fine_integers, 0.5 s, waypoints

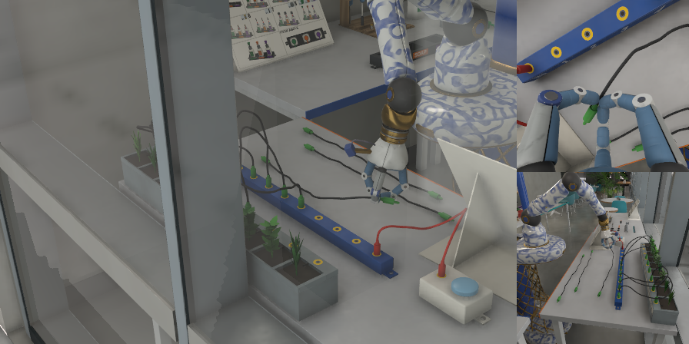R 525 181 76, 21 -8 -97, -82 -55 -13, 3, tips 0 -14 133, 1 2 133, -10 6 131. Base. Camera 1644 1354 1013, -50 -73 -47, -81 59 -5
52461,18132,7590,-27178,14698,-3446,302,0,-1447,13259,112,201,13254,-996,627,13091,0,0,0

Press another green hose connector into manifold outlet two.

57767,16880,10428,-28368,5430,-11918,0,0,-439,12655,-1206,-703,12139,29,-13,12386,-16,5,0
